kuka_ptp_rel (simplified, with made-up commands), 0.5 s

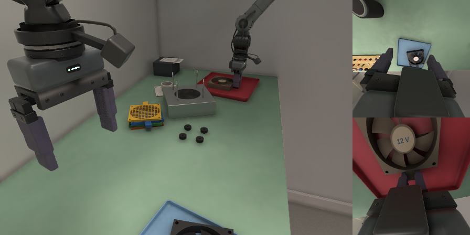R joints 48 72 -99 82 -39 -6 95, 313 -536 28, 0 0 -100, 5 -100 0, 22. L joints -59 87 42 139 -80 -14 135, 251 390 269, 0 0 -100, 0 -100 0, 94. Torso joints 744. Base. Camera -11 539 453, 47 -73 -50, -84 -54 -2

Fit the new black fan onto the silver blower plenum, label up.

R: PTP_REL {A1 0.36, A2 0.68, A3 0.25, A4 0.88, A5 -0.60, A6 -0.21, A7 0.06}
R: GRIP(34.8)
L: PTP_REL {A1 -0.02, A2 0.03, A3 -0.03, A4 0.01, A5 0.05, A6 -0.01, A7 0.03}
